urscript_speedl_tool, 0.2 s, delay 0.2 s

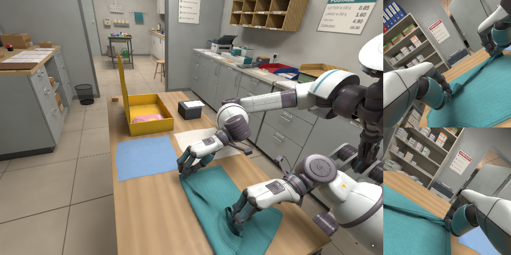R 24 491 482, -39 90 -17, -83 -43 -35, 0, tips 19 61 148, 26 70 154, 5 69 153. L 177 490 306, -39 91 -17, 83 42 36, 0, tips 22 -54 151, 31 -69 155, 6 -64 152. Base. Camera 525, 4 52 86, 100 -7 0

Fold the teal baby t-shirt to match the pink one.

speedl(in_tool([-0.001, 0.005, -0.006, 0.00, 0.00, 0.00]), a=5) # right
rq_move(255) # right
set_thumb([0.000, 0.000, 0.000]) # right
set_index([0.000, 0.000, 0.000]) # right
set_middle([0.000, 0.000, 0.000]) # right
speedl(in_tool([0.001, -0.024, -0.014, 0.00, 0.00, 0.00]), a=5) # left
rq_move(255) # left
set_thumb([0.000, 0.000, 0.000]) # left
set_index([0.000, 0.000, 0.000]) # left
set_middle([0.000, 0.000, 0.000]) # left
set_base([0.000, 0.000, 0.00])
